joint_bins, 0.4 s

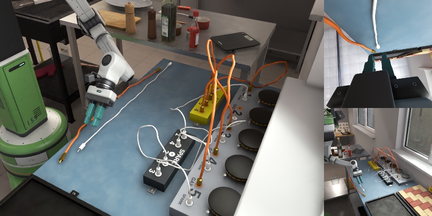R joints -106 40 137 111 -76 -52 -109, 571 -162 60, 9 -78 -61, 99 11 0, 20. Torso joints 591. Base. Camera 1153 -726 721, -37 70 -61, 88 48 1

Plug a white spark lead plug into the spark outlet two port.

139 111 129 105 134 134 135 66 128 128 128 128
